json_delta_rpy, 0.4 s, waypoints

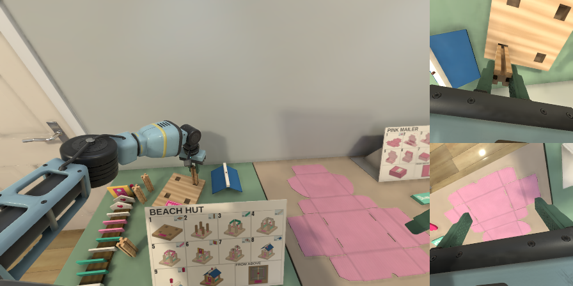R 324 -468 333, 1 -1 -100, 1 100 -1, 110. L 615 149 130, 0 0 -100, 20 98 0, 25. Base. Head 5 38. Camera 156 8 663, 79 7 -62, 9 -100 0

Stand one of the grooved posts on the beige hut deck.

{"right": {"position": {"x": -0.1, "y": 0.0, "z": 0.0}}, "left": {"position": {"x": -1.1, "y": 0.9, "z": -4.6}, "rotation": {"roll": 0.0, "pitch": 0.0, "yaw": 0.5}, "grip": 0.00}, "base": {"forward": -0.1, "left": 0.2, "turn_left": 0.0}}
